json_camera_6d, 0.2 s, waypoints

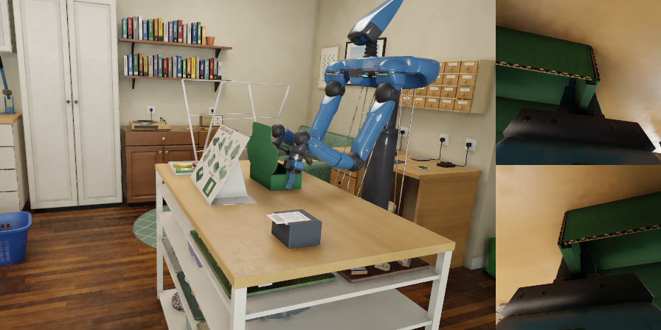R 91 42 1911, -27 96 12, 38 22 -90, 13. L 180 94 1700, -28 95 11, 38 22 -90, 16. Base. Camera 1309, 5 -97 -22
{"right": {"position": [0.091, 0.042, 1.911], "rotation": [0.886, 0.193, 0.422, 0.381, 0.219, -0.898], "gripper": 0.013}, "left": {"position": [0.180, 0.094, 1.700], "rotation": [0.881, 0.208, 0.424, 0.381, 0.218, -0.898], "gripper": 0.016}, "base": [0.000, 0.000, 0.000]}

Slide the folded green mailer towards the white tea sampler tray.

{"right": {"position": [0.091, 0.042, 1.911], "rotation": [0.886, 0.193, 0.422, 0.380, 0.219, -0.899], "gripper": 0.051}, "left": {"position": [0.180, 0.094, 1.700], "rotation": [0.881, 0.208, 0.425, 0.382, 0.216, -0.898], "gripper": 0.034}, "base": [0.000, 0.000, 0.000]}
